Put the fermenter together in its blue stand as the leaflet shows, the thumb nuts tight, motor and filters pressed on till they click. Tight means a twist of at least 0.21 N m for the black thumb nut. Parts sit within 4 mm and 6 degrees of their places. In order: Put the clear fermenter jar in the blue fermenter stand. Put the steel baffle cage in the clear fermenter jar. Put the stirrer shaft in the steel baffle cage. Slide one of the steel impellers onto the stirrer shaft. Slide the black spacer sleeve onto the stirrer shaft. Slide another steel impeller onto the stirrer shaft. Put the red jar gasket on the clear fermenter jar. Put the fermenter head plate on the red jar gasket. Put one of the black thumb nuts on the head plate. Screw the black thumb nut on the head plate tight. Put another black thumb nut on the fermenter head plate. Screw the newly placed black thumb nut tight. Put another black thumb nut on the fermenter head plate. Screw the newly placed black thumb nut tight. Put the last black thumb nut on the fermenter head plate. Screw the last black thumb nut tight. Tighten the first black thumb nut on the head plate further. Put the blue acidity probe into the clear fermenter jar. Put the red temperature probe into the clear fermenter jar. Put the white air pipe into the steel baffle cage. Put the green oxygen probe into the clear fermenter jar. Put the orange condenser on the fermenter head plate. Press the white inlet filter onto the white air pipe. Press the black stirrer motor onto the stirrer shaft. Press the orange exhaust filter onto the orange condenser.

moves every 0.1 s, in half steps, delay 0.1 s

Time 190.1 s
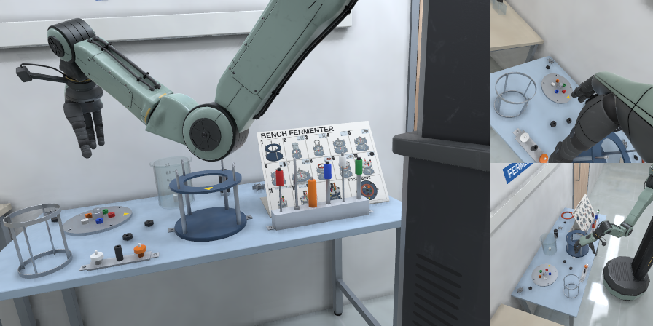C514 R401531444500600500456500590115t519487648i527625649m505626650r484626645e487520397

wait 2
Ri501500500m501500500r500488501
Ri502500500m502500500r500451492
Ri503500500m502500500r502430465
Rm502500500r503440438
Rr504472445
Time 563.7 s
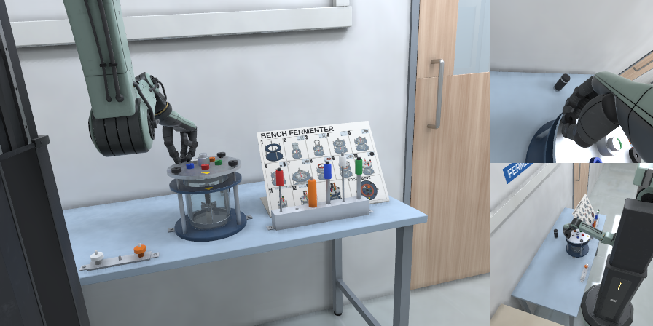C514 R445555508499600501560500580017t518536648i532571649m508574649r487552567e445516397

R503500499498520499500
hold
Rt514530489i496486495
hold
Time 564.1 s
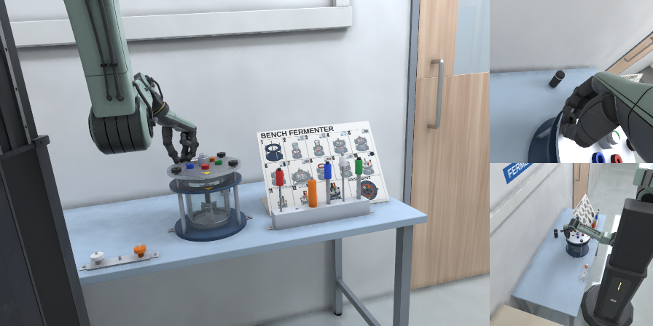C514 R445555508500600500568500573017t518536648i532571649m508575649r487552567e444515400

Rt510523493i497489496m499486494
Rt503508498i499496498m500495498
Rt499500500i500500499m501500500
Rt499499500i500501500m501501500
Rm500501500
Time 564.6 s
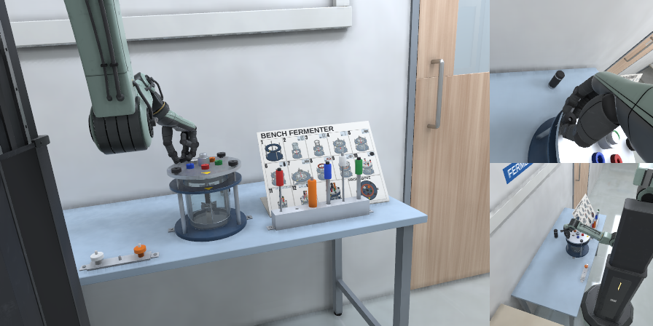C514 R445555508500600500569500573020t518534648i533572649m508576650r487552567e444515400

Rt500500499i499501500
Rt500498500i500502500m499503500
Rt500494500i500509500m500506500r500498503
Rt501489500i500514500m500511500r500497507
Rt501489500i498513500m501508500r500497508
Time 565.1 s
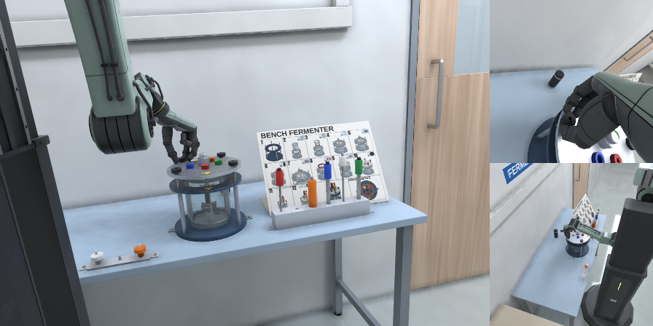C514 R445555508500600500569500572026t518532648i533576649m507579650r487552568e444515400

Rt501491500i498506500m501506500r500498508
Rt501499501i499500501r500499506
Rt500503501
hold
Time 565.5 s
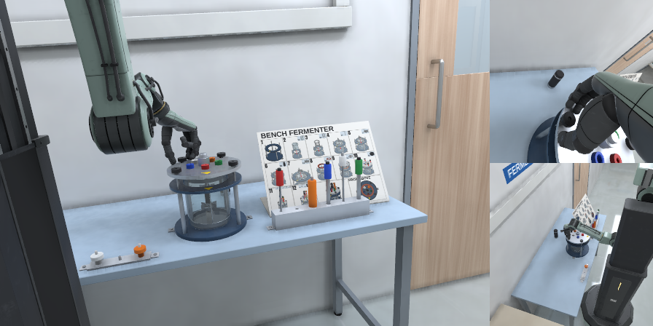C514 R445555508500600500569500572047t519521648i531588650m508587649r487548578e444515400

R500502500t500507500i499498500m500497500
Rt501512498i499495499m499494499r500501497
R500502500500496500500t501514498i499494499m499493499r500500496
R500502500500474500500t500508498i500497499m500497499
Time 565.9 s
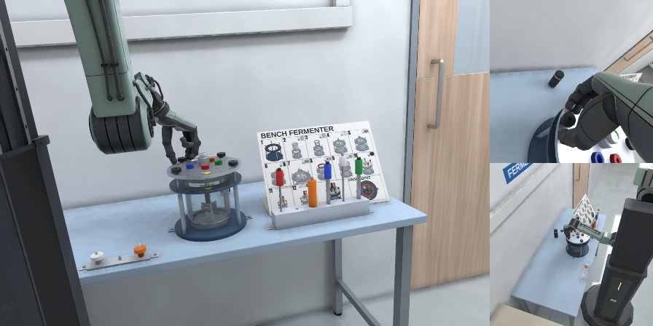C514 R445555508500600500569500572038t520528648i530585650m508585649r487548579e444515400

R500502500500448500500t499492501i501504500m500504501r500500503
R503502499502438501500t499489502i501506501
R503500499502438501500t499489502i501507501m500504501
R501502498500440500500t499491501i500502500
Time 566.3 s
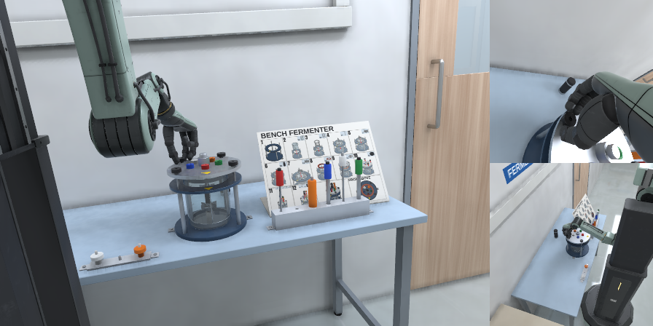C514 R445555508500600500542500591037t520529648i531585650m508585650r487548579e446516395

R500502500500440500500
R500502500502440501500i500499500
R503502499502440501500t499499500i500499500
R503502499502440501500
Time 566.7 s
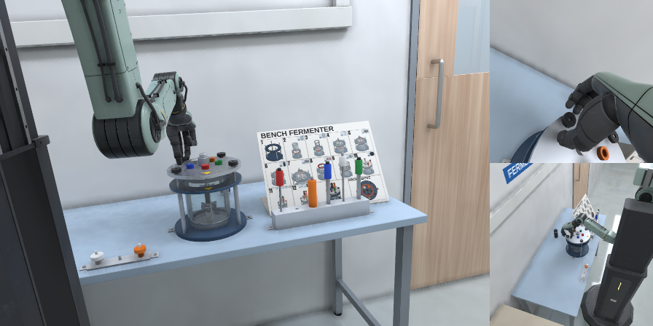C514 R445555508500600500497500600046t520521649i531588650m508587650r487549580e448516394

R502502501502440501500t498501500
R502502501500456500500t498502500
R502502501500480500500t498503500
hold
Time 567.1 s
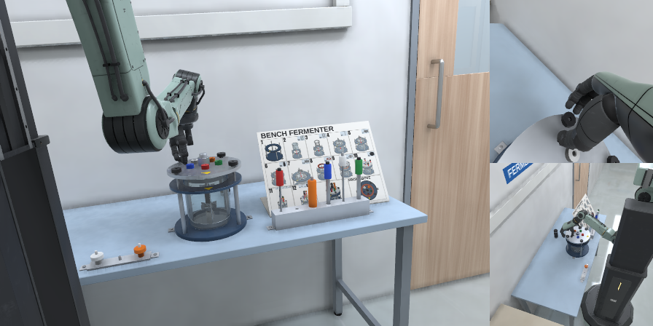C514 R445555508500600500458500591045t520522649i531587650m508587650r487549580e451515399

Rt499503500
hold
Rt500503499m500499500
Rt500506499i500496500m500496500
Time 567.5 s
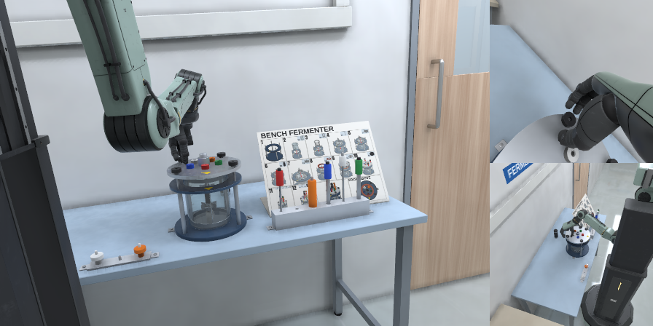C514 R445555508500600500456500590043t519524649i531587650m508587650r487549580e451515400

Rt501506500m500495500
Ri500496500m500495500
Rt501499500i500496500m500495500
Ri500496500m500495500
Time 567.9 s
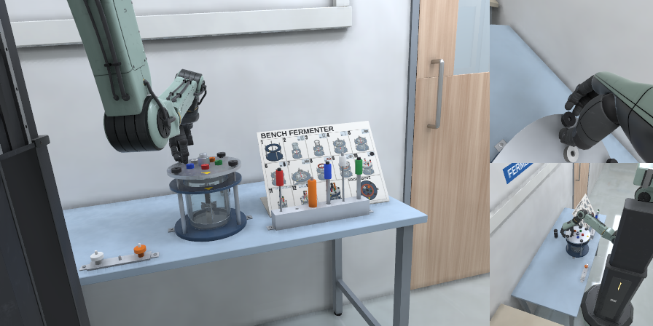C514 R445555508500600500456500590035t519528649i531583650m508582650r487549580e451515400

Ri500496500m500495500
Ri500496500m500495500
Ri500496500m500495500
Ri500496500m500495500
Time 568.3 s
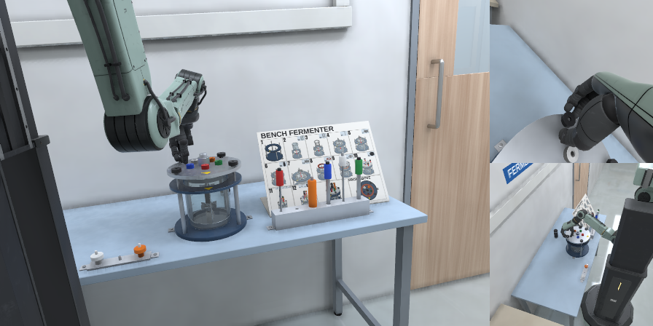C514 R445555508500600500456500590031t519527648i531578650m508576650r487549580e451515400

Ri500496500m500500499
R501502498i500496500m500501499
Rt500504500i500499500m500497499
Rt501517497i498493498m500491497r500500498
Rt502529492i498487495m499485494r500500496
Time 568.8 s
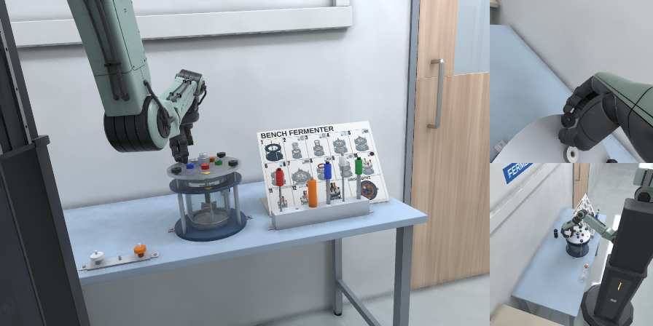C514 R445555508500600500456500590029t520527648i531574650m508575650r487549580e451515400

Rt503531490i497484494m499483493
Rm499484493r500500496
Rt503530490i497484495m499482493r500500497
Ri498484494r500500497
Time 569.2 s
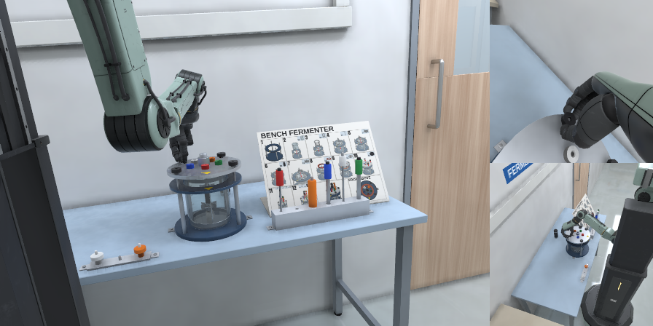C514 R445555508500600500455500590019t520534648i530573649m508572650r487549575e451515400

Rm499482492r500501497
hold
Rr500501497
hold
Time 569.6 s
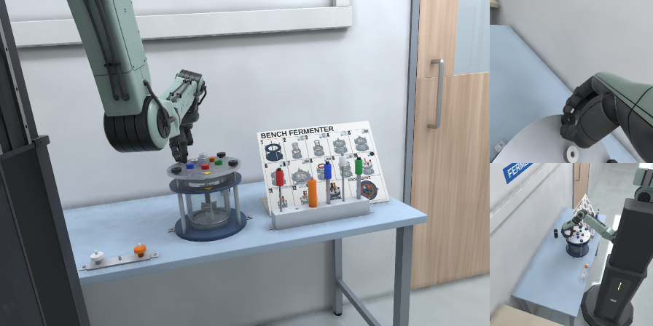C514 R445555508500600501455499590019t519534648i531572650m508572650r487550571e451515400

Rr500501497
R501502498500502500500
R501502498500516500500
R502502497500536500500
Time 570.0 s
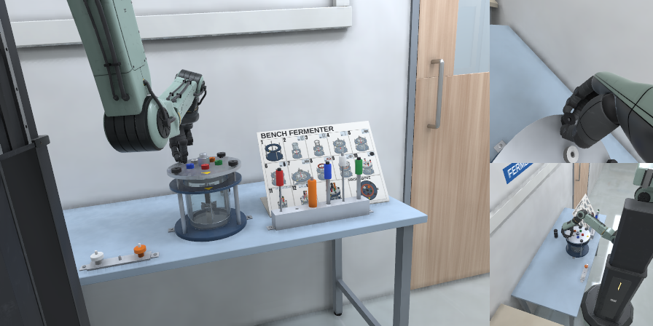C514 R445555508500600501456499590019t519534648i531572650m508572650r487551568e451515399

R502502497500546500500
R501502498500548500500
R503502499500532500500t507530489i497486495r500501499
R504502498500514500500
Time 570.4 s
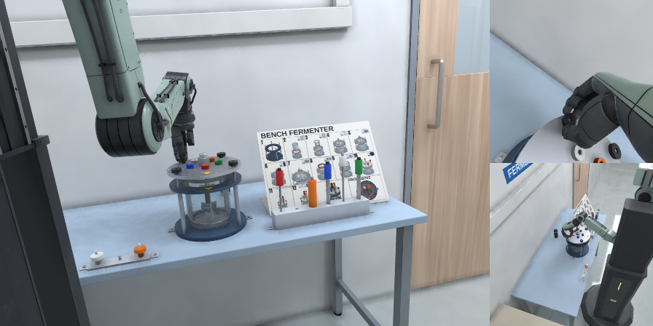C514 R444555508500600501485499599018t515534648i531570649m508573650r487551568e449516395

Rt511530490i497488496m499480491
hold
hold
R503502499497518501500t512529490i496487495
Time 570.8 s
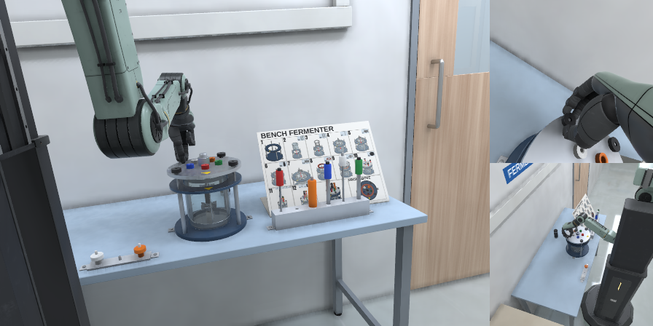C514 R445555508500600501490499600018t515535647i532570649m508573650r487552567e449516394

R503502499497538501500
R504502498500548500500
R504502498500548500500
R504502498500534500500t513530489m498480490
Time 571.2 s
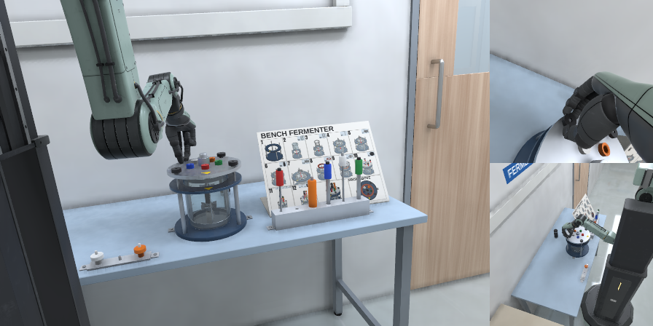C514 R444555508500600501517499599017t515535647i531570649m508573650r487552567e448516393

hold
Rt515530489
hold
R506500497497504501500
R506502497497514501500
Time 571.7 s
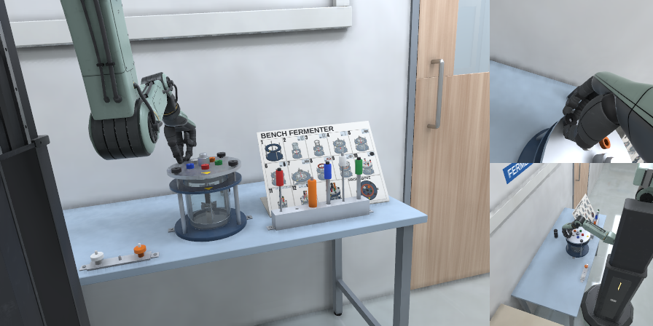C514 R444555508500600501525499597016t514535647i531570649m506573650r487552567e447516393

R505502499498526499500t516529490i497487495
R506502497498532499500
R506502497500532500500
R506502497500524500500
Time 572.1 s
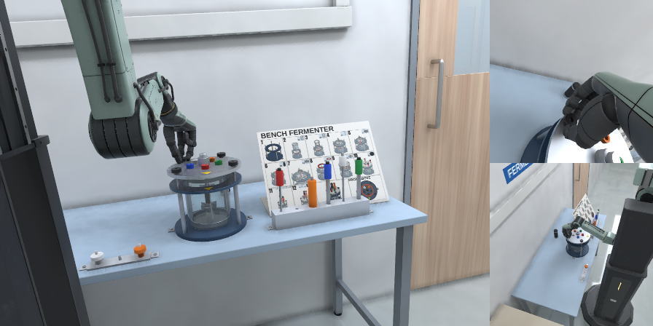C514 R444555508500600500538500592016t514535647i531569649m506573650r487552567e446516395

Rt519530489m501479490
hold
hold
Rt515526492i497490496m499481492
Rt508511498i498496499m500492497
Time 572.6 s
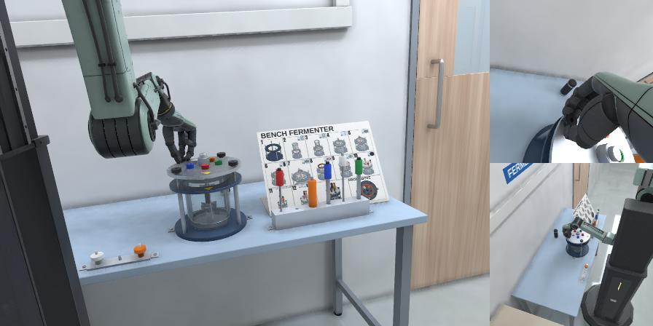C514 R444555509500600501546499589017t513535647i532568649m507574650r487552567e446516395

Rt500499500i500501500m499500500
Rm500501500
Rt501499500i500501500
Ri499501500m501500500
Rt501498500i499503500m500502500
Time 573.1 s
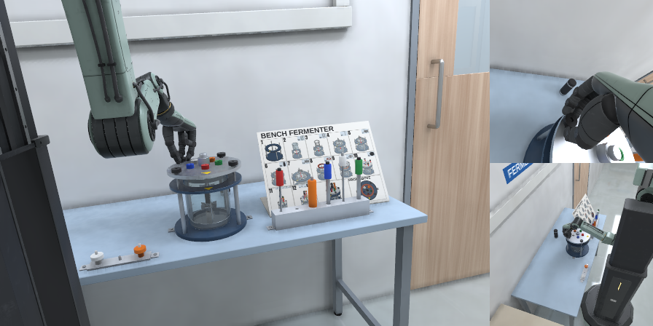C514 R444555508500600501547499588020t512533647i532569649m507576650r487552567e446516395

Rt502494500i500509500m500506500r500499502
Rt505491501i501516500m500511500r500498506
Rt505491501i500518500m501513500
Rt506492501i498511500m501511500r500499507
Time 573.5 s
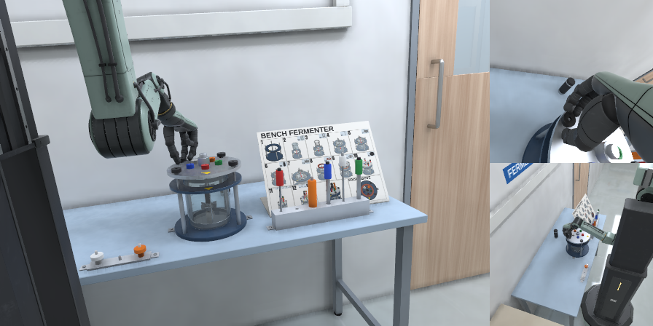C514 R445555508500600501548500588036t516527648i533582649m507583650r487550571e446516395

Rt505494501i498502501m501507500r500499506
Rt504498501i499500500m501504500r500499506
Rt501502500i500497500m500497500
Rt500508500i500499500m500497500r500500501
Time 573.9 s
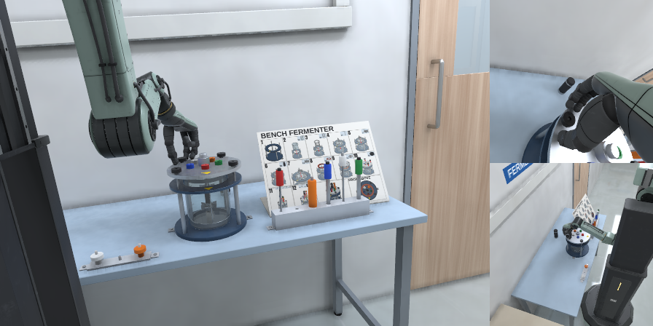C514 R445555508500600500548500588049t520522648i531589650m509593650r487549578e446516395

Rt501517497i499494499m499492498r500500497
R499500502t502527494i499490498m499490497
R499486502i499490498m500490498r500500496
R502466501t499489502i501504501m500502502r500500503
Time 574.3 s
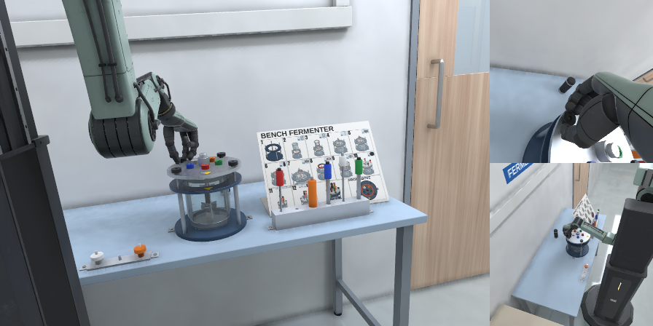C514 R445555507500600500548500588026t520536647i530581648m508582647r487549576e446516395

R519448495501496498500t499485503i501508502
R540446482500490500500t498483503m500506502
R558460466499484502500t500495501
R571472455500478500500
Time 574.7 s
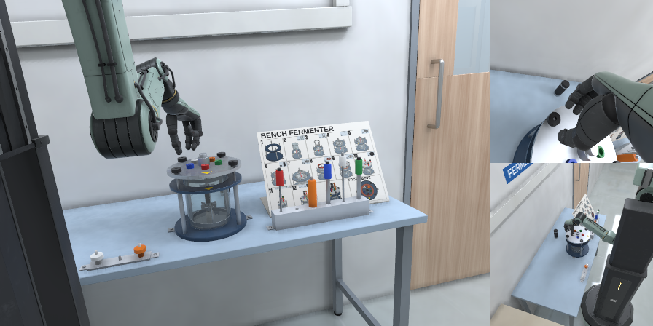C514 R451545505500600500543500590044t519523649i531587650m508586650r487549579e447516394

R579482450500476500500t500503499
R581490451500478500500i500499500
R581500451500478500500
R579508450498476499500
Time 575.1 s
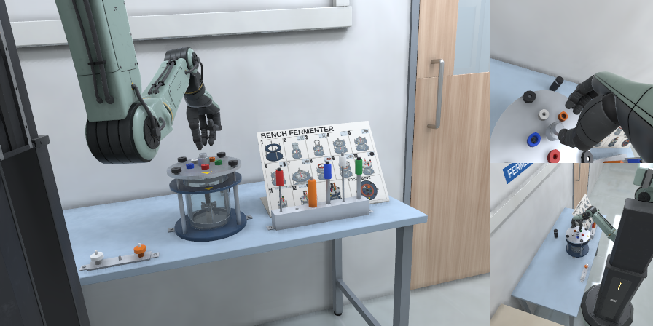C514 R468542494499600501526500597041t519526648i531587650m508586650r487549580e449517386

R578516452498478499500
R574524455501480498500
R556534465501484498500
R535544479498490499500
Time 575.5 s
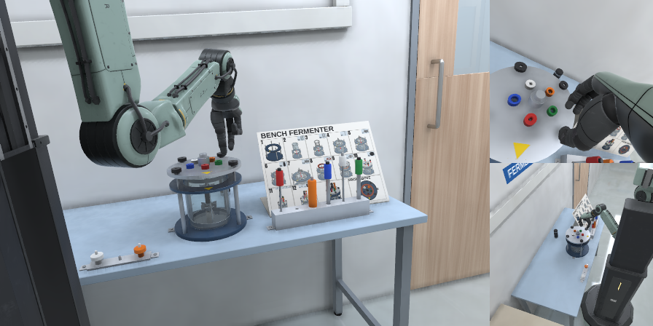C514 R485546484499600501509499600041t519526648i531586650m508586650r487549580e450517381

R517546491
R504540498
R498524499
R498508499
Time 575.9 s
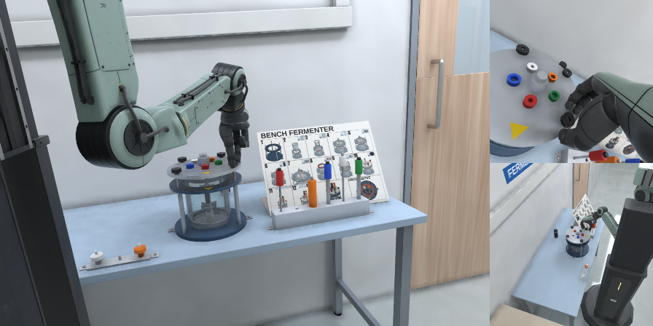C514 R488555482499600500506500600041t519526648i531586650m508586650r487549580e449517379

Ri500501500
R500502500
Ri500499500m500499500
Rt500503500i500495500m500496500
Rm500495500
